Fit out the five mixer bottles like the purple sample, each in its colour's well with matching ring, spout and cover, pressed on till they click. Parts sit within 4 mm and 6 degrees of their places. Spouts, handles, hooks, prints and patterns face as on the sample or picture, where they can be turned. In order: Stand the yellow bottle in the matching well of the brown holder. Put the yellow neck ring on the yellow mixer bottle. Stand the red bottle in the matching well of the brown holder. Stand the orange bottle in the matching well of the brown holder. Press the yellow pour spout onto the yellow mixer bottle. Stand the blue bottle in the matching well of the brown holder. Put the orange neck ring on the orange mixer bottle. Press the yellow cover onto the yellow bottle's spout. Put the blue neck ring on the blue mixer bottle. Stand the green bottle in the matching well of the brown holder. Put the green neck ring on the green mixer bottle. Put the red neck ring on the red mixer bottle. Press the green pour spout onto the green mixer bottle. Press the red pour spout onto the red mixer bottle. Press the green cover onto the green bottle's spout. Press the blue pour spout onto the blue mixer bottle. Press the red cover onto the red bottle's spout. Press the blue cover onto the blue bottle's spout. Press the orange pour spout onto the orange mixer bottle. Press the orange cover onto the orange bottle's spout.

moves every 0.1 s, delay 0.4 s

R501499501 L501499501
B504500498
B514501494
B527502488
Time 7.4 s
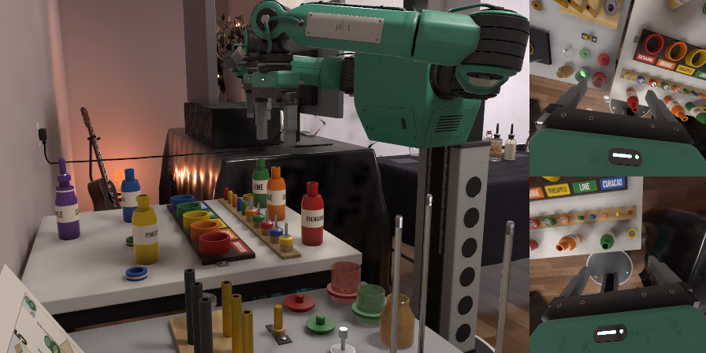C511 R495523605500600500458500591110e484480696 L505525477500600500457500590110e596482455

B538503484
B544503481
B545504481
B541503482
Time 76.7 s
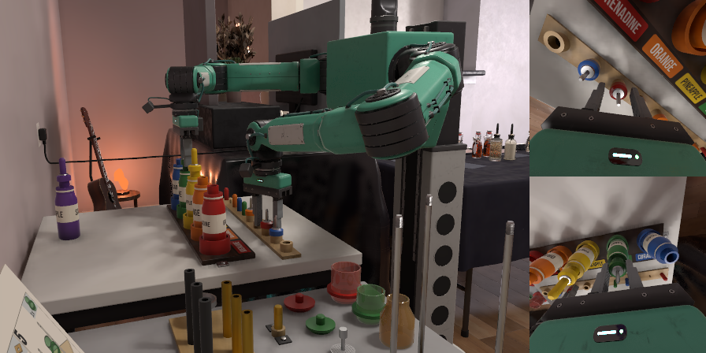C511 R448549562499600500465500594030e456493654 L501582523500600500423500563047e554514448

hold
hold
R501502501500500500514 L500499501500500500460
L500500501500500500460
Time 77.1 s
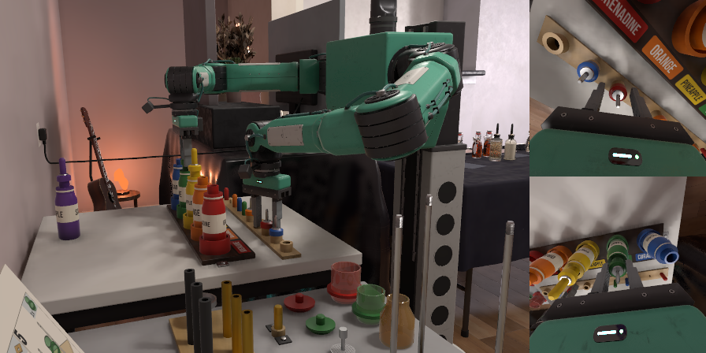C511 R448549562500600500465500594030e456493654 L500582523500600501423500563047e554514448

L501500501500500500465
hold
hold
hold
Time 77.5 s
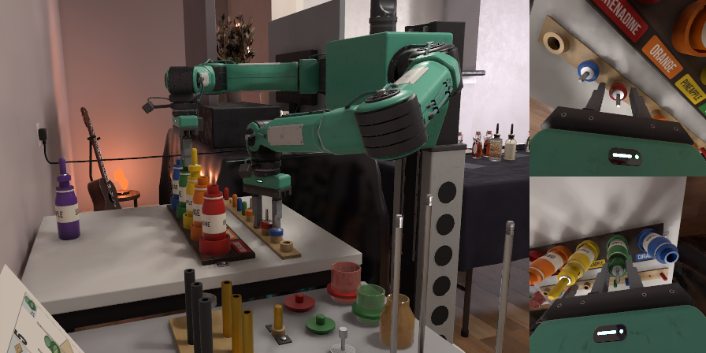C511 R448549562499600500465500594030e456493655 L500582523500600501423500563035e554514448

R501497500 L501499500
R501490500 L501493500e497494501
R502481501 L500484500
R507467502 L496471496499502500500
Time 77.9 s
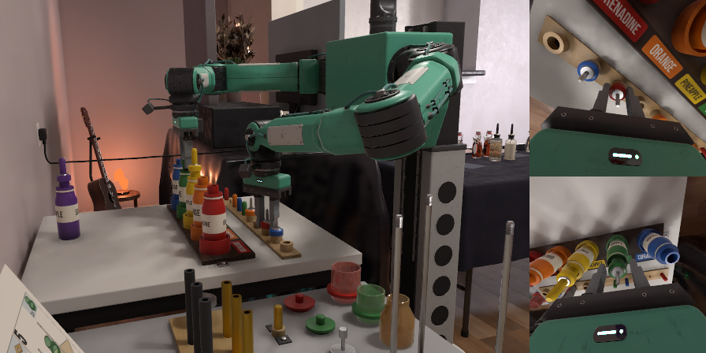C511 R448550563500600500465500594044e457493655 L500582523500600501423500563030e554514448

R514462502 L491461491499504500500
R528482503 L484456485500506500500
R540512505 L480457479500507500500
R544533506 L476459475500508500500e502476496
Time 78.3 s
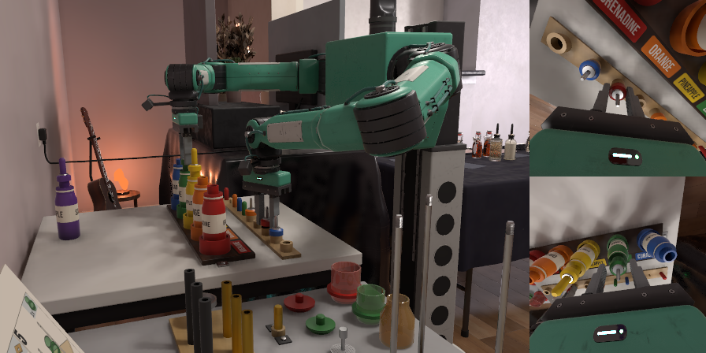C511 R448546562500600500465500594044e457491655 L500579523500600501423500563030e553512448

R540540505 L474461474500509500500
R538544505 L472464473500510500500
R536545505e501523496 L471468471500511500500
R534544504e501523496 L470474470499511500500
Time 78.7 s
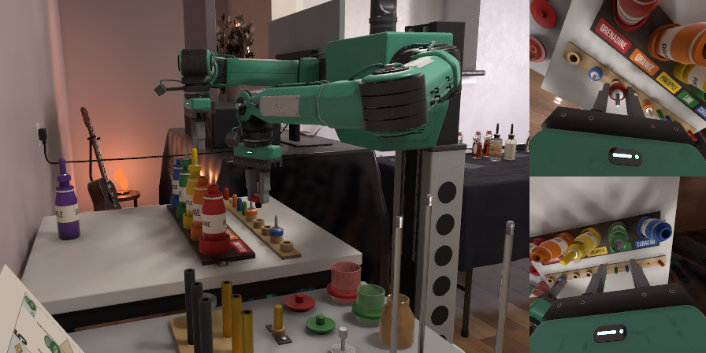C511 R458540564499600500465500594044e457488656 L494562517500600500428500569030e554503446

R531541504e502524494 L471480471499510501500
R524532503e501520497 L478490478499508501500
R515519502 L486495486500505501500
R508509502 L494499494500503500500
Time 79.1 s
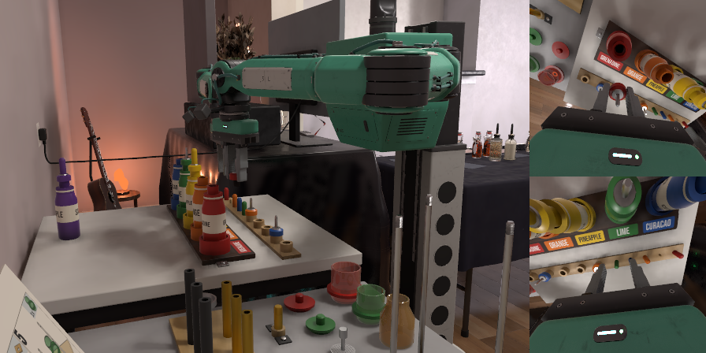C511 R472556565499600500466500594044e457498656 L484549506500600501437499578030e554495445

hold
hold
L501499501
hold
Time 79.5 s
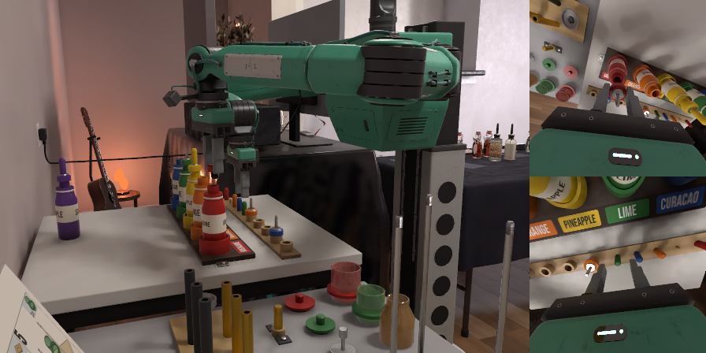C511 R483571566500600500466500594044e457505654 L473542495500600501448499585030e553493446

hold
hold
R500499501
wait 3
R501509501500500500488 L501505501
R501519501 L501511501
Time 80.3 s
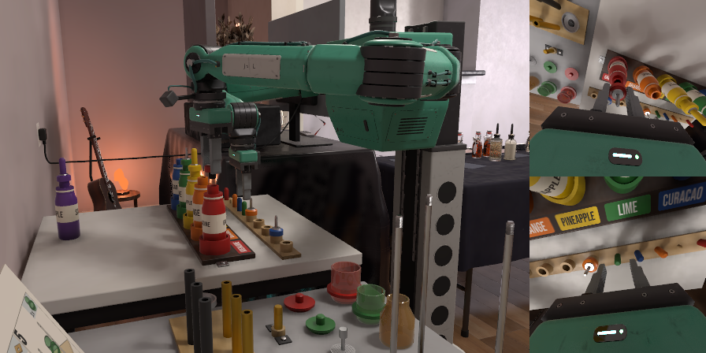C511 R484573567500600500465500594044e457506654 L472542494500600501449499586030e552493446

R501523501 L501514501
R500519501 L501514501
R500511501 L501514501
L501512501
L501511501
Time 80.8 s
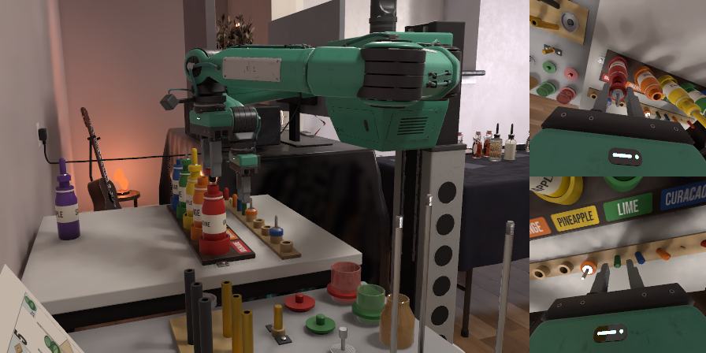C511 R484577567500600500466500594032e458508654 L472544494500600501449499586030e552494446

L501515501
R500500500 L501516501
hold
L501509500
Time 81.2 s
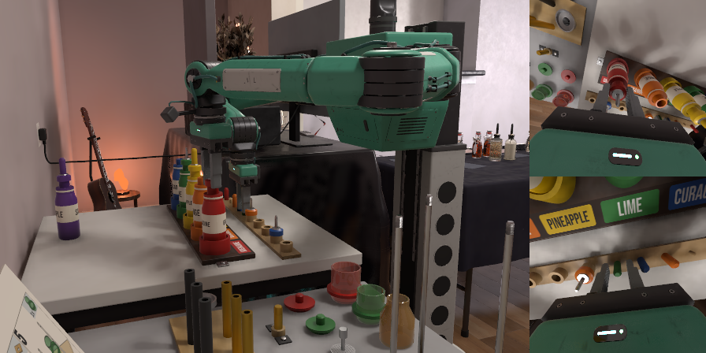C511 R484582567500600500466500594032e458511653 L472549494500600501449499586030e553496446

L501503500
L501501500500500500500
hold
hold
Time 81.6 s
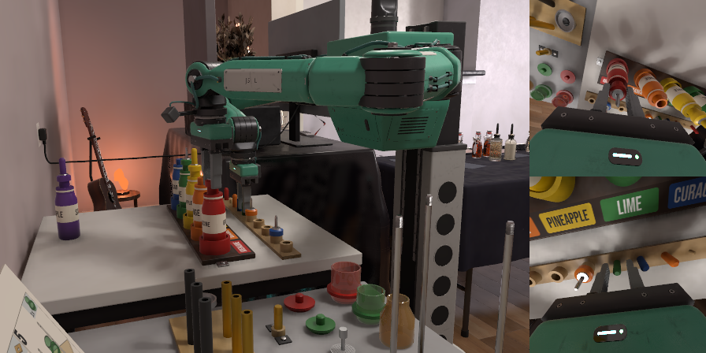C511 R484582567500600500465500594032e458511653 L472550494499600500449499586030e552497446

hold
R501499501499500500468 L501501501500500500518
hold
L501501501
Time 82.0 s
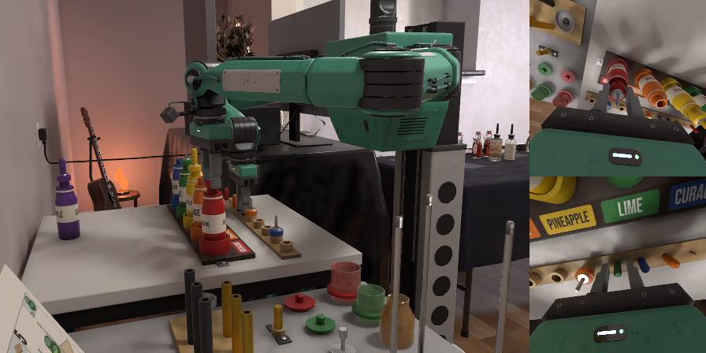C511 R484582567500600500466500594032e458511653 L472550494500600501449499586030e552497446

hold
R500498501 L502498501
R500492501 L501492501
R498483500 L502485501
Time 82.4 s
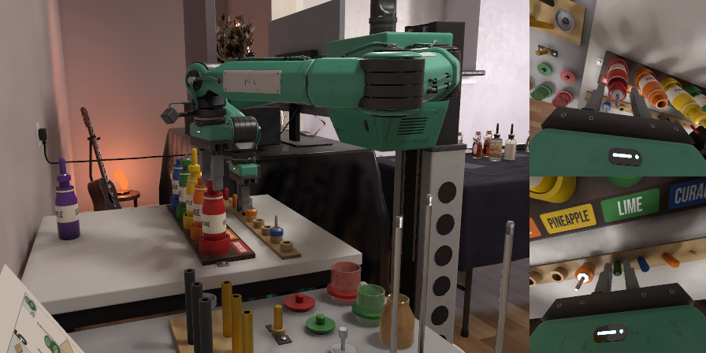C511 R484582567500600500465500594022e458511654 L472550494500600501449499586047e553497446

R494468500 L509476504500501500500e501488499
R488455499 L518472508500502500500
R482448499 L529484513499504500500
R477448498 L537505517500506500500
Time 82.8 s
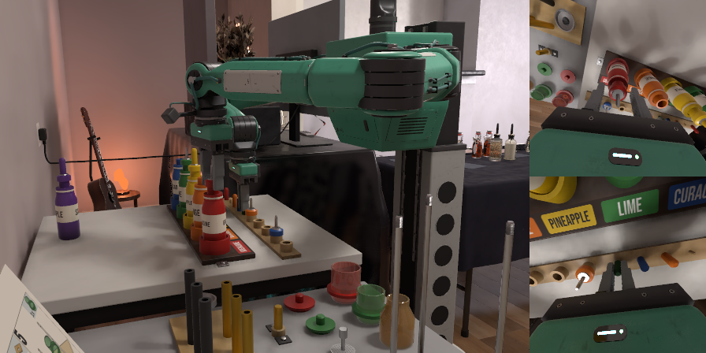C511 R484581567500600500465500594013e458510654 L472549494500600501449499586048e553497446

R471450498 L538522517500506500500
R468452497 L535529516500505500500
R464454497 L534533516500505499500e511513496
R463457497 L532534515500505499500e511513496
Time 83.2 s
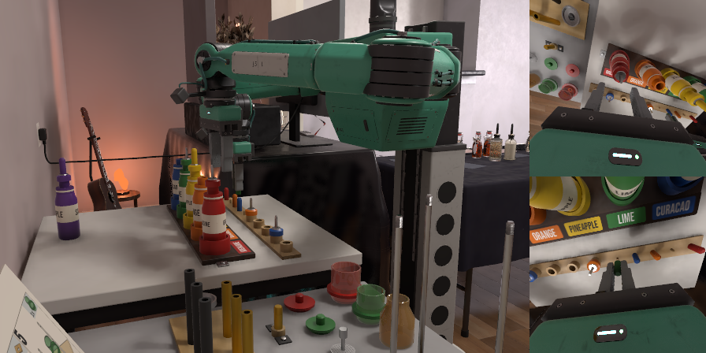C511 R479564566500600499465501594013e457501655 L479541497499600500452499588048e556492444

R460463497 L529534513500504500500e510513497
R460469497 L526532512500503500500
R468481498 L519525509500503500500
R478490499 L512516506
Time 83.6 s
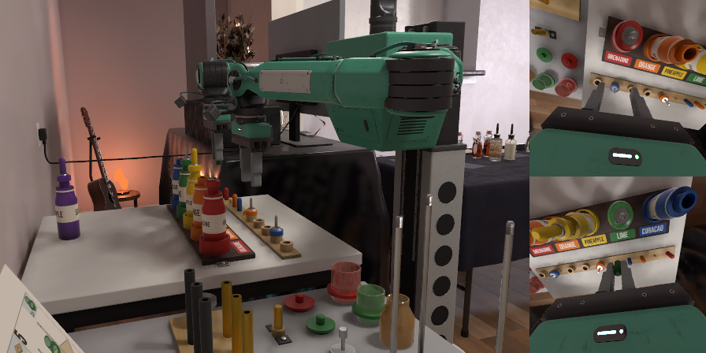C511 R468546565500600499465501594013e457491657 L492550503499600500458500591048e563497441

R489497500 L506506503
L503501502
L501499501
hold
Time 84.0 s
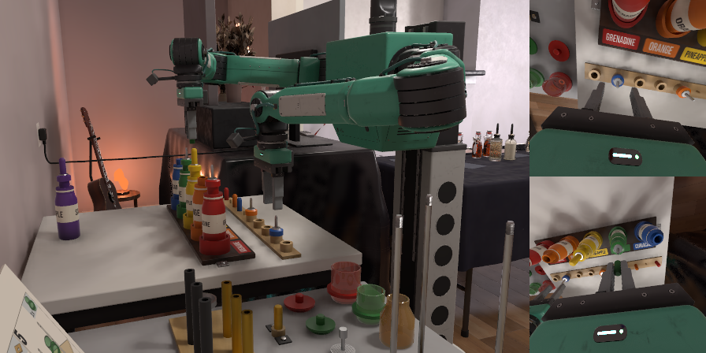C511 R452531563500600499465501594013e457485655 L504564508500600500464500593048e567503440

hold
hold
R501505501 L500507501
R501511501 L500517501
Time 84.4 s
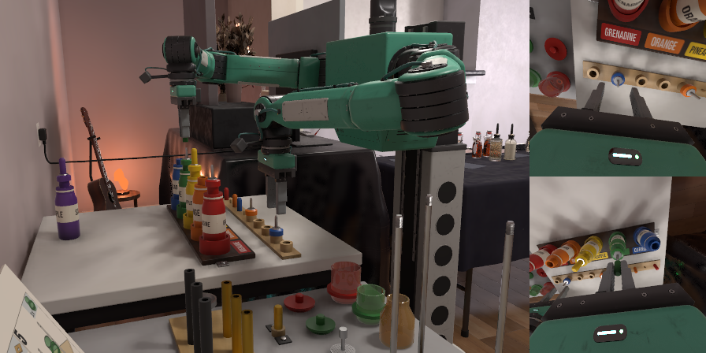C511 R447530563500600499465501594013e457484655 L506567509500600500465500594048e567504440

R501516501 L501526501
R501517500 L501528501
R501516500 L501524501
R501514501 L500517501
R501513501 L501508501
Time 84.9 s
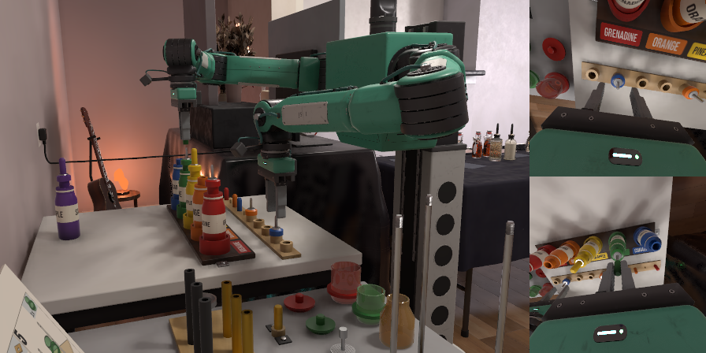C511 R447533563500600500465500594013e457486655 L505571509500600500465500594048e567505441

R501513501e500503499
R501513501e500503498 Le499498500
R500516501 L500500500
R500517501
